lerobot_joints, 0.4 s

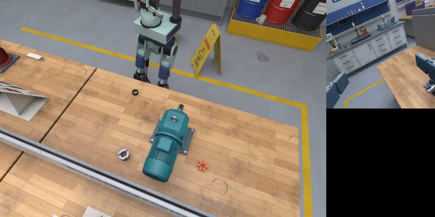R joints -19 -24 -9 140 82 70 72, 265 298 557, 7 97 -22, 99 -10 -10, 138. Torso joints 427. Base. Camera 979 695 1018, -44 -27 -86, -53 85 0
{"j1.pos": -18.6, "j2.pos": -23.8, "j3.pos": -8.9, "j4.pos": 140.2, "j5.pos": 81.6, "j6.pos": 69.7, "j7.pos": 71.7, "grip.pos": 100, "t1.pos": 427.1, "forward.pos": 0.0, "left.pos": 0.0, "turn_left.pos": 0.0}

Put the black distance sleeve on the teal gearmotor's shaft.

{"j1.pos": -15.9, "j2.pos": -24.1, "j3.pos": -6.5, "j4.pos": 139.9, "j5.pos": 74.1, "j6.pos": 64.0, "j7.pos": 79.1, "grip.pos": 100, "t1.pos": 427.0, "forward.pos": -0.1, "left.pos": -0.2, "turn_left.pos": 0.0}
